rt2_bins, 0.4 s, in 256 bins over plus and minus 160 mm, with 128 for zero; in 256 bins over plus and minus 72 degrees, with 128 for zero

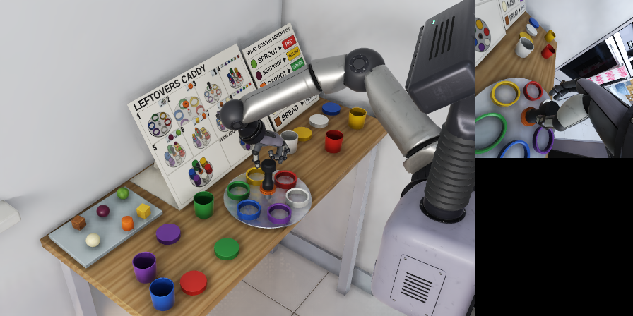R 497 -246 115, 0 0 -100, -53 -85 0, 45, tips 15 11 104, 20 68 105, 5 70 105, -8 34 54. Base. Camera -5 694 950, 42 -67 -61, -85 -53 0

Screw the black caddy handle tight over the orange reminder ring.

0 127 128 128 128 128 186 96 130 134 129 128 128 128 128 127 128 128 128 128 128 128 128
